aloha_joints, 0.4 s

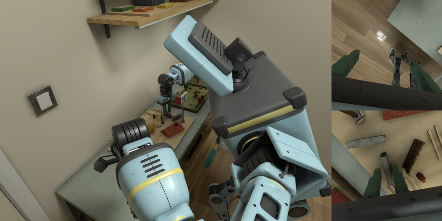R joints 104 79 -83 122 -97 85 86, 403 -391 48, 0 -1 -100, 69 72 -1, 24. L joints 145 64 -94 120 110 -102 58, 408 301 244, -1 0 -100, 0 -100 0, 110. Torso joints 378. Base. Camera 290 624 741, 10 -82 -56, -100 -9 -4
[2.532, 1.118, -1.633, 2.096, 1.922, -1.774, 1.008, 1.00, 1.811, 1.386, -1.446, 2.124, -1.690, 1.485, 1.503, 0.22, 0.378, 0.000, 0.000, 0.000]

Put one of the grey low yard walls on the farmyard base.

[2.536, 1.118, -1.630, 2.094, 1.926, -1.777, 1.009, 1.00, 1.864, 1.382, -1.542, 2.118, -1.708, 1.441, 1.508, 0.22, 0.376, 0.000, 0.000, 0.000]
